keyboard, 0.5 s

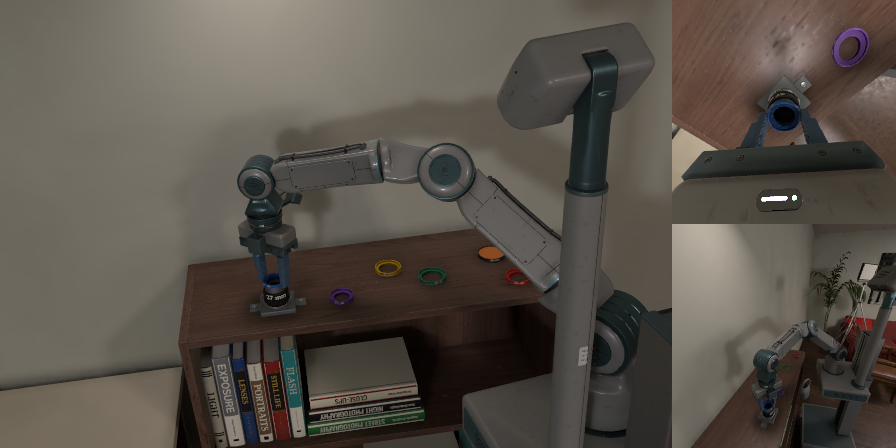R -194 801 1281, 0 100 0, 83 0 -56, 47. Base. Camera 870, -4 47 88, 100 8 0

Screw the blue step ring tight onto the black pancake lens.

> r1 e16 z11
